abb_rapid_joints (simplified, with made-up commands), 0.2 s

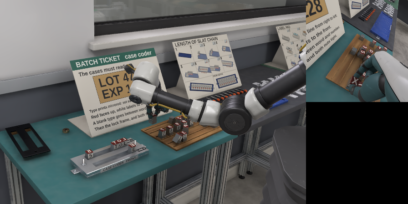R joints 38 8 65 -32 -109 114, 514 -415 100, 18 -10 -98, -56 -83 -2, 5, tips 15 33 124, 15 61 125, 7 44 66, -10 40 58, -21 40 52. Torso joints 447. Base. Camera 335 744 637, 14 -91 -38, -98 -17 5
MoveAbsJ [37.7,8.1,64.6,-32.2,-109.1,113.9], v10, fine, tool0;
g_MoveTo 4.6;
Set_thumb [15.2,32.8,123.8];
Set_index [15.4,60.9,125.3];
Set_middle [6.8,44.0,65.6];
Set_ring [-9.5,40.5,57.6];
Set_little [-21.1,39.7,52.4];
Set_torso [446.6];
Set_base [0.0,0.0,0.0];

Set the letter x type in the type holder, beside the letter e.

MoveAbsJ [34.1,5.9,72.1,-33.0,-104.7,102.5], v150, fine, tool0;
g_MoveTo 0.0;
Set_thumb [17.2,51.7,116.9];
Set_index [18.7,41.2,117.4];
Set_middle [6.8,44.0,63.3];
Set_ring [-10.5,41.5,56.5];
Set_little [-21.1,40.7,51.8];
Set_base [0.0,-0.1,0.0];
